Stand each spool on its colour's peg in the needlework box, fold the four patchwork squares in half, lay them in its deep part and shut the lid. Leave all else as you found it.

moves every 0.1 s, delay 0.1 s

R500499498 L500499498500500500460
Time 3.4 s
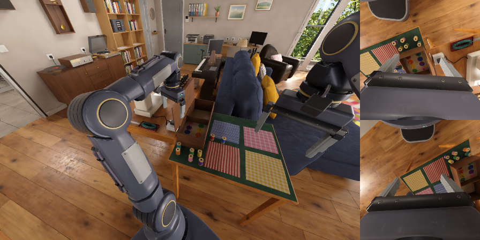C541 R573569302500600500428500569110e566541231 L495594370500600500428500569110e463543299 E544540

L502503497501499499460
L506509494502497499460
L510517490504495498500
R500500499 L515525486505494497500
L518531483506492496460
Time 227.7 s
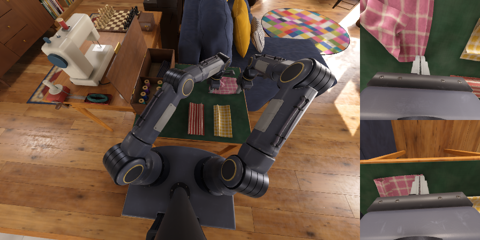C565 R601667378500600500497500400002e593569310 L556667379500600500496500400002e502588325 E506564

R497479499 L496479499
R495472499 L496472499
R495467499 L495468499
R494464499 L494466499499500500500
R491463498 L492464498
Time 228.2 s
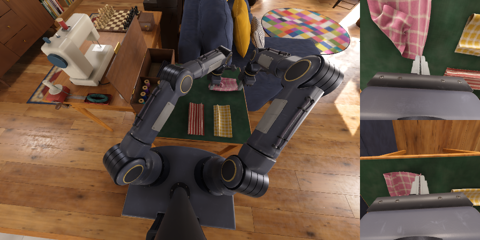C565 R600656378500600500497500400002e591564307 L554657379500600500496500400002e500582323 E506564

R488465496 L489465497
R485466494500501499500 L485465495501500500500
R482468493501501499500 L481468494501501500500
R479470492502501500500 L478470494502501500500
R477472491502501500500 L476472493502501500500
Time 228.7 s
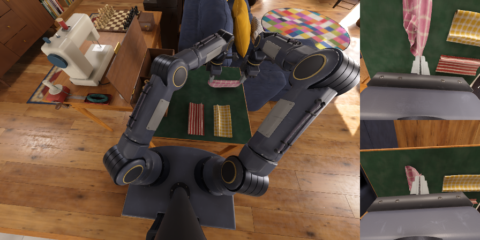C565 R594639376501600501496501400002e587555301 L548639377501600501496501400002e494570320 E506564

R476473490502501500500 L476473492502501500500
R475473490501501500500 L475473492502501500500
R475473490502502500500 L475473492502501500500
R473474491 L474474492501502500500
R472477490502501500500 L472477492501502500500
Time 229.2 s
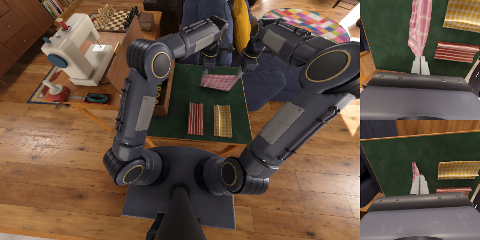C565 R582625371501600504493504400002e583547293 L537625374501600505494505400002e483556314 E506564

R470480490502501500500 L470480492502501500500
R468484490502501500500 L468484492502501500500
R467488490501501500500 L467488491
R467493490501501500500 L467493492501501500500e473487489
R468496491 L468496492e474489490
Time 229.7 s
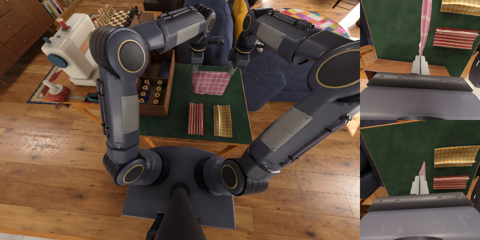C565 R567616367501600507492507401002e579542287 L521616370501600507492507401002e470546307 E506564

R471498492501501500500 L471498493501500501500e478491490
R474500493501501500500 L474499494502500501500
R479500494 L479500495501501500500
R483500495501500500500 L483499496
R487499497 L487499497500500500500
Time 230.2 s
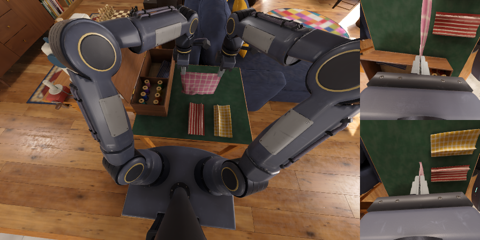C565 R553615363501600509490509401002e575540285 L507615367501600510490510401002e459541301 E506564

R491499497 L491499497
R495499498 L495500497
hold
hold
hold
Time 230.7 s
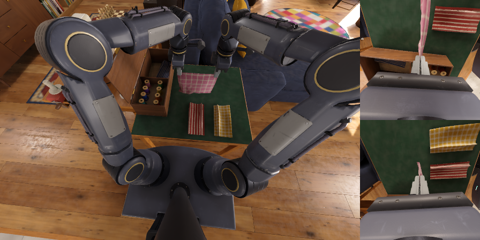C565 R549615362501600510490510401002e574539285 L503615366501600509490510401002e456540300 E506564

hold
hold
R500500498 L501499499
hold
R501500499501500500500
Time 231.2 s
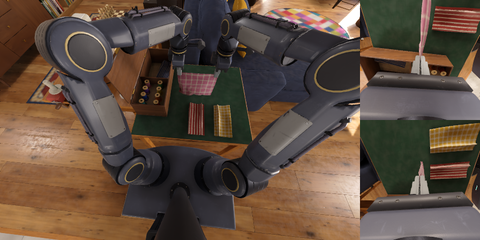C565 R549615362501600510490510401002e574539285 L503615366501600509490509401002e457540300 E506564

hold
R500499499
hold
hold
hold
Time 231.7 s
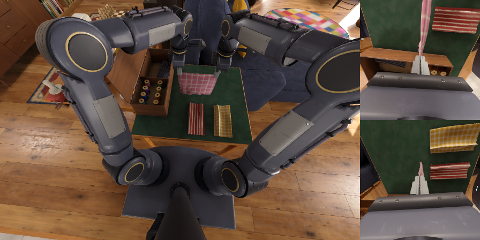C565 R549615362501599510490510401002e575539284 L504615366501600509490509401002e457540300 E506564

hold
hold
R500504501 L500503502501500500500
R500509504 L500508504
R501514507 L500514507501501500500
R501517510 L500518510
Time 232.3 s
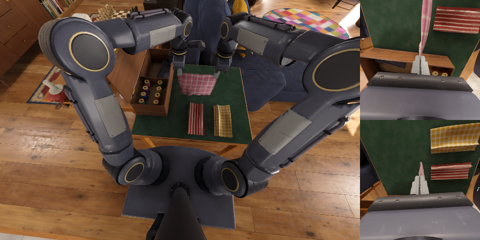C565 R549618364501599510490510401002e574540286 L504617368501599510490510401002e457540301 E506564

R501519514500501501500 L501520514
R501521518 L501520518
R501520520499500500500 L502519520499500500500
R502519519 L502519520
R502519520499500500500 L502519520499500500500
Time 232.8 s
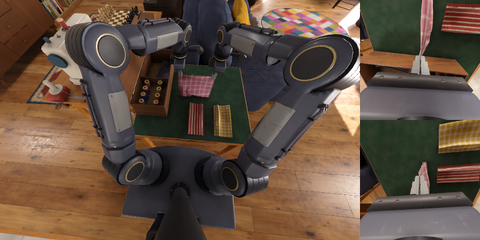C565 R550628372501600509490509401002e573545295 L505628376501600509490509401002e461545308 E506564

R502519520499500500500 L502519520
R501519520499500500500 L501519520499500500500
R502519520 L501519520
R502518519499500500500 L502518519499500500500
R501516517 L501516517
